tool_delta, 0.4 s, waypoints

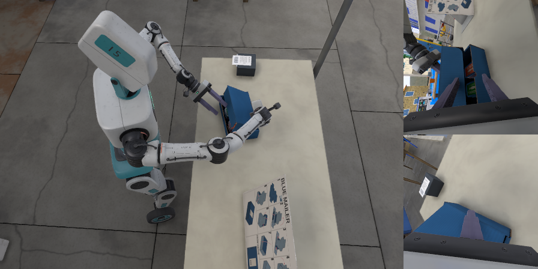R 248 1307 857, 4 80 59, 31 56 -77, 0. L 57 1300 878, 74 50 -45, -60 80 -10, 70. Base. Camera 2208, -3 87 48, 100 3 0

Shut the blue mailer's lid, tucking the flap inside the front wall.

R500500501500500500503 L495522507499499499499 B500500500
